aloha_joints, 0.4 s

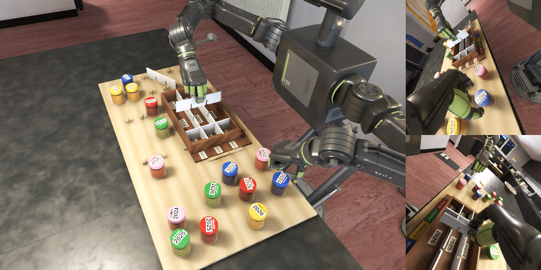R joints 112 48 -101 104 131 -58 -40, 426 -96 134, 0 8 -100, 4 100 8, 0, tips 15 39 124, 23 53 126, 7 54 125, -10 43 56, -22 42 51. L joints 88 87 -70 123 121 -75 -36, 328 274 114, 0 0 -100, -27 96 0, 39, tips 15 -10 124, 15 -84 125, 6 -44 74, -10 -40 66, -21 -39 60. Torso joints 375. Base. Camera 741 654 759, -29 -65 -70, -92 40 0
[1.542, 1.511, -1.218, 2.151, 2.120, -1.313, -0.628, 0.41, 0.015, -0.010, 0.124, 0.015, -0.084, 0.125, 0.006, -0.044, 0.074, -0.010, -0.040, 0.066, -0.021, -0.039, 0.060, 1.963, 0.845, -1.766, 1.817, 2.285, -1.018, -0.700, 0.00, 0.015, 0.039, 0.124, 0.023, 0.053, 0.126, 0.007, 0.054, 0.125, -0.010, 0.043, 0.056, -0.022, 0.042, 0.051, 0.375, 0.000, 0.000, 0.000]

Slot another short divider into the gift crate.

[1.541, 1.513, -1.218, 2.151, 2.121, -1.313, -0.631, 0.41, 0.015, -0.009, 0.124, 0.015, -0.084, 0.125, 0.006, -0.043, 0.074, -0.009, -0.040, 0.066, -0.021, -0.040, 0.059, 1.912, 0.824, -1.770, 1.827, 2.277, -0.984, -0.751, 0.01, 0.016, 0.049, 0.120, 0.022, 0.047, 0.123, 0.006, 0.049, 0.123, -0.010, 0.043, 0.056, -0.021, 0.042, 0.051, 0.375, 0.000, 0.000, 0.000]
